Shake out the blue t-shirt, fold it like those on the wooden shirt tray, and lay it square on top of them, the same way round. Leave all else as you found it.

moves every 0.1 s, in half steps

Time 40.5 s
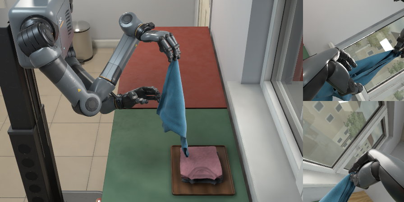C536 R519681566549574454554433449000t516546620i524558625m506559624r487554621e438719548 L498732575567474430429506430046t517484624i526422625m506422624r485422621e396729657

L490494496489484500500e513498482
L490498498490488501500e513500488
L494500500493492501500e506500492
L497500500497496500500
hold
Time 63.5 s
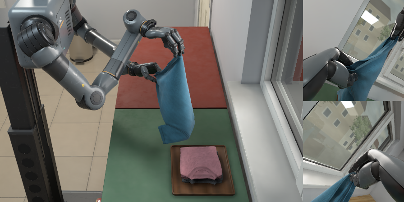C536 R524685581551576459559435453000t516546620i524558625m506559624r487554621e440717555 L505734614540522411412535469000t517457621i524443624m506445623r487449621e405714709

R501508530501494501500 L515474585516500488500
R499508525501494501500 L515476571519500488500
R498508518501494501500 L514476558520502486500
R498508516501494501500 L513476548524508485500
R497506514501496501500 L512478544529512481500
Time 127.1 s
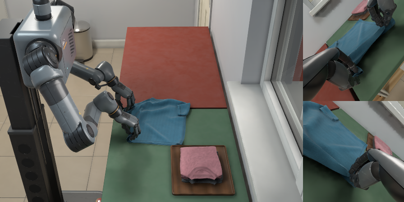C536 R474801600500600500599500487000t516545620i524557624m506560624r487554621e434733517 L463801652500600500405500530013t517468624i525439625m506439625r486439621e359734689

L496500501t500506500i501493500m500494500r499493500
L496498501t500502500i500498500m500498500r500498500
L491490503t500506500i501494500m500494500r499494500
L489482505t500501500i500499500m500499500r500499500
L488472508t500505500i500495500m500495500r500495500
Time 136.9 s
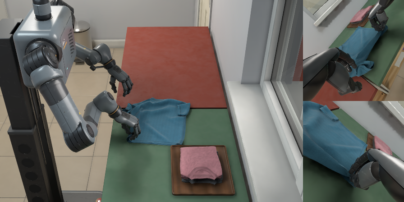C536 R474801600500600500599500487000t516545620i524557624m506560624r487554621e434733517 L458785664500600500411500545039t517481624i526425625m506425625r485425621e358717710

L521518491500502500500
L523526489500504500500t500498500i500502500m500503500r500502500
L521530491500504500500t500495499i500502499m500501499r500502500
L520532492t500499500i500501500m500501500r500502500
L514534495500502500500t500499500i500501500m500501500
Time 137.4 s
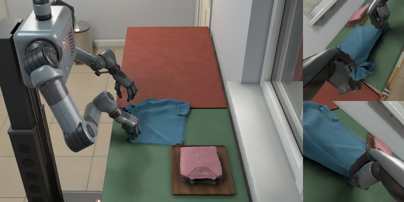C536 R474801600500600500599500487000t516545620i524557624m506560624r487554621e434733517 L464792662500600500412500547033t517478623i526428624m506428624r485427621e364724709

L510536496
L506536497
L503534497
L501528499
L501522499
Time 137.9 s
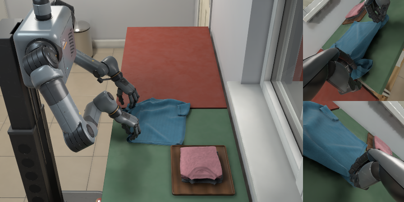C536 R474801600500600500599500487000t516545620i524557624m506560624r487554621e434733517 L466801661500600500412500547033t517478624i526429625m506429625r485428621e367728707

L500512500
hold
hold
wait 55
Lt500498500i500501500m500502500r500502500
Lt500497500m500501500r501506500
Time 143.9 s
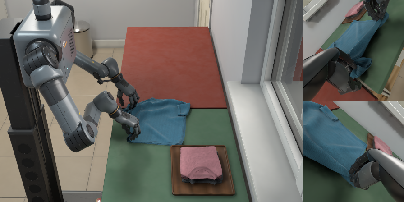C536 R474801600500600500599500487000t516545620i524557624m506560624r487554621e434733517 L466803661500600500412500547031t517477624i526429625m506429625r485429621e367729706

L500502500t500499500m500501500r500501500
Lt500497500i500502500m500501500r500504500
L500500500t500492498i500505499m500503499r500504500
Lt500498500i500503500m500503500r500501500
Lt500498500i500501500m500501500r500503500
Lt500503501r500499500
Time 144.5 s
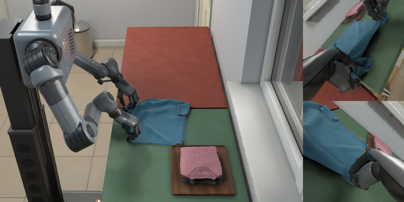C536 R474801600500600500599500487000t516545620i524557624m506560624r487554621e434733517 L466803661500600500412500547023t517473623i525433624m506432624r486434621e367729706

Lt500499500i500501500m500501500r500503500
Lt501493498i500504499m500503499r500503500
Lt500497500i500503500m500504500r500502500
Lt500496499m500501500r500502500
Lt499503501i500499501r500499500
Lt500499500i500501500m500501500r500502500
Lt501493498i500504499m500503499r500503500
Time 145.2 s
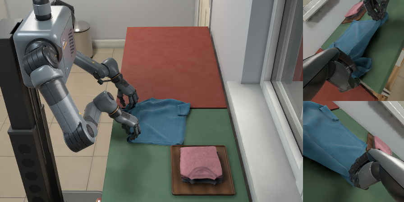C536 R474801600500600500599500487000t516545620i524557624m506560624r487554621e434733517 L466803661500600500412500547017t517469623i525435625m506435624r486438621e367729706

Lt500501500i500501500m500499500r500501500
Lt500496499i500503499m500501500r500502500
Lt500495499i500504499m500501500
L500502500t501486496i499508498m500504499
Lt500505501i500498501m500500501r500499500
Lt499506502i500496501m500499500r500501500
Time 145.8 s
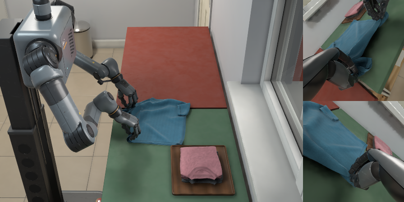C536 R474801600500600500599500487000t516545620i524557624m506560624r487554621e434733517 L466803661500600500412500547002t518459620i524442623m506438624r486440621e367729706

Lt500499500i500501500m500501500r500502500
Lt501486496i499508498m500505499
Lt502485495m500505498
Lt499507503i500497502m500501501r500498500
Lt500505503i500498501m500499501r500502500
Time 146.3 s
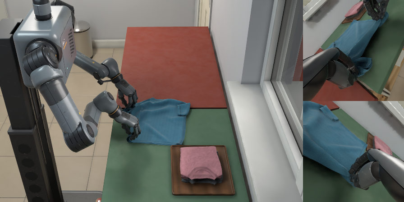C536 R474801600500600500599500487000t516545620i524557624m506560624r487554621e434733517 L466803661500600500412500547000t518456620i524443623m506441623r486441621e367729706

Lt500499500i500502499m500501500r500503500
Lt502485494i499509496m500505498r500505500
Lt502479490i499513495m500507497
hold
hold
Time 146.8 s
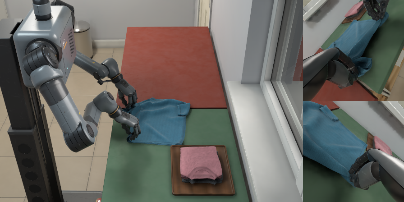C536 R474801600500600500599500487000t516545620i524557624m506560624r487554621e434733517 L466803661500600500412500547000t517454620i524445623m506443623r487446621e367729706

Lt503485493
Lt503485493m500505498
hold
Lt503485493i499511496r500501500
hold
hold
Lt503485493m500506498
hold
hold
Lt503484493
Li499512495
Lm500506498r500501500
Lt503484492
Lt503483492
Lm500507497r500501500
hold
Li499513495
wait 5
R500498500 L500496506
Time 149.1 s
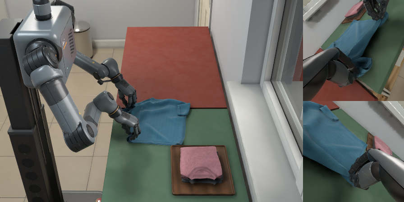C536 R474801600500600500599500487000t516545620i524557624m506560624r487554621e434733517 L466803661500600500412500547000t517453621i524446624m506443624r487448621e367729706

L500492511
R500498500 L501488516
R500498500 L501486518
R501496501 L504482518
R503496500 L507480519
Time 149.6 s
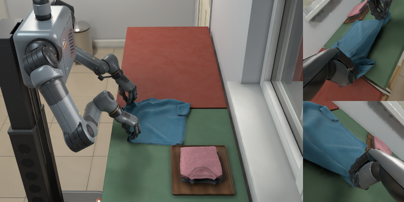C536 R474800600500600500599500487000t516545620i524557624m506560624r487554621e434733517 L467799666500600500412500547000t517453621i524446624m506443624r487448621e367725710

R503496500 L511482517500496500500
R501496499 L514482517500492500500
R501496499 L517482515500490500500
R501496499 L517484512500492500500
R501496499 L517488509500494500500
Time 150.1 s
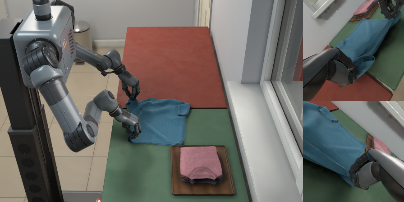C536 R475799600500600500599500487000t516545620i524557624m506560624r487554621e434732516 L471795670500600500409500541000t517453620i524446624m506443624r487448621e368725711

R503496500 L513490507500496500500
hold
L501498501
hold
hold
hold
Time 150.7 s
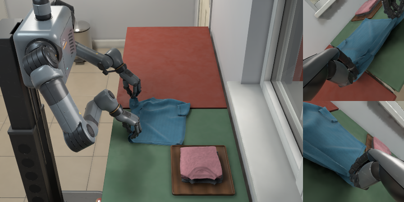C536 R475799600500600500599500487000t516545620i524557624m506560624r487554621e434732516 L472794670500600500408500540000t517453620i524446624m506443624r487448621e369725711

hold
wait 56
R501498499501500501500 L506492500500496500500
R504494499500500503500 L511484500500492500500
R510492499500500503500 L518478499500488500500
R511492500501500504500 L524476499500488500500
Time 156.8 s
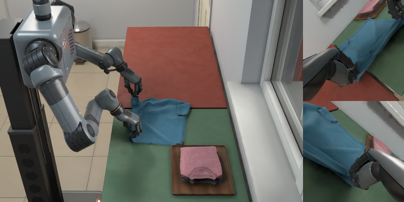C536 R476798600499600500599501487000t516545620i524557624m506560624r487554621e435732516 L474791670500600499406500535000t517453620i524446624m506443624r487448621e369727710

R511492497501500507500 L528476501501486499500
R514490497501500507500 L531480501500484500500
R516492499500500506500 L534482498501482501500
R516494499500500508500 L537484498501482501500
R518494499500500508500 L538486497500482500500
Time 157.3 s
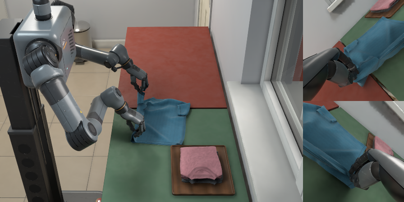C536 R480796599492600501599508487000t516545620i524557624m506560624r487554621e437730516 L483786670500600500402500520000t517453620i524446624m506443624r487448621e375734705

R520496498500500508500 L538490497501482499500
R520498498501500510500e516488499 L538498497501482499500
R520500498501500510500 L537502495500482500500
R517504498503500509500 L534506495500484500500
R516504499501500507500 L530508496500486500500
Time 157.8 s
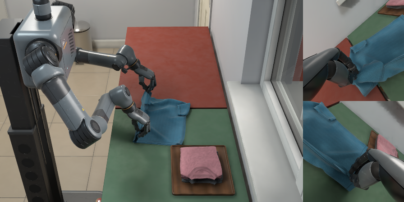C536 R484796599483599502598517487000t516545620i524557624m506560624r487554621e440728516 L493785669500600500400500504000t517453620i524446624m506443624r487448621e383741698

R513502499500500506500 L526508498501488499500
R510502499500500506500 L518508499501492499500
L510506499500496500500
hold
hold
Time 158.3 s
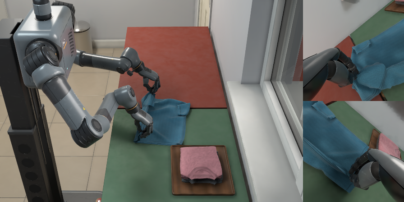C536 R486796599480598502597521487000t516545620i524557624m506560624r487554621e441727517 L497787669500600500400500497000t517453620i524446624m506443624r487448621e387744694

R500500500
hold
hold
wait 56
R501500501501500501500 L504500499500498497500
R503502500501500504500 L511502497500496494500
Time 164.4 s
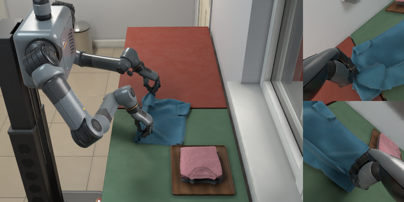C536 R487796599479598503597521487000t516545620i524557624m506560624r487554621e441727517 L498787668501600500400501497000t517453620i524446624m506443624r487448621e387744694

R507504499500500506500 L517504495500494494500
R509504497500500506500 L523506495502492493500
R510504499501500507500 L524508493500490492500
R510504499501500507500 L526510492500490492500
R508506500501500507500 L527512491502492490500
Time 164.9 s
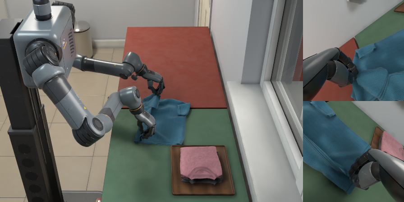C536 R489798598473596504595527488000t516545620i524557624m506560624r487554621e443727518 L504789667508600501401508489000t517453620i524446624m506443624r487448621e390747689

R508506500501498507500 L526514492503492489500
R508506500501500507500 L523516492502492490500
R507506499501500507500 L520516492500492492500
R507508499500500506500 L517516495500494492500
R504506499500500506500 L513512496502496493500
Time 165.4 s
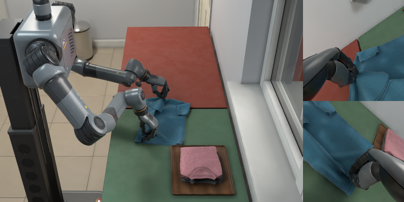C536 R491800598467594504593534488000t516545620i524557624m506560624r487554621e444727519 L510794665516599503403516483000t517453620i524446624m506443624r487448621e392749682

R503502500500500503500 L506506497
L501502499
hold
hold
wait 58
L500502500500500497500
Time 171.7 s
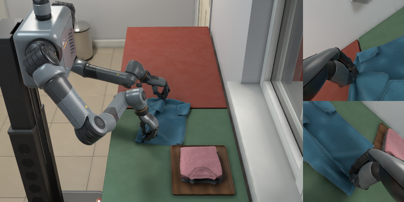C536 R491800598466594504593534488000t516545620i524557624m506560624r487554621e444727519 L511794665517598503403518482000t517453620i524446624m506443624r487448621e392749681

R500502500500500497500 L500506497500500494500
R500502500500500494500 L502510496502500493500
R501504499500500494500 L502512496502500493500
R503504500500500494500 L503512497500500492500
R503504500499500496500 L503512497500500492500
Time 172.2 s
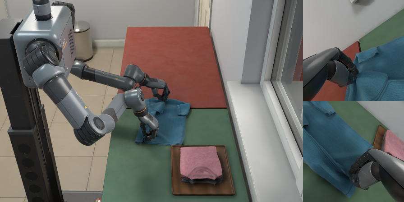C536 R492800598470595504595530488000t516545620i524557624m506560624r487554621e444727519 L512797664524597504405524482000t517453620i524446624m506443624r487448621e390750679

R501502501499500496500 L502510496502500493500
R501502501499500496500 L500508497503500494500
L500504497502500496500
hold
hold
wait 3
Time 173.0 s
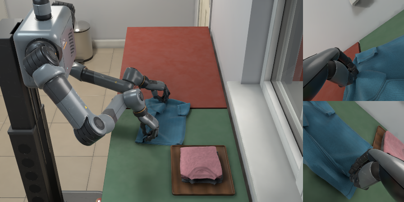C536 R492801598472596503595528488000t516545620i524557624m506560624r487554621e443728520 L512798663527596505405528483000t517453620i524446624m506443624r487448621e389750677

L501500501
hold
L501498501
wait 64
Rm500493497 Lm500507497
Rt503513495i499489496m500494498 Lt503488495i499510496m500506498r500499500
Rt501501500i500496499m500497499r500504500 Lt501499499i500504498m500503499r500496500
Rt501489503i500504500m500502500r499508500 Lt500512502i500495500m500497500r499493500
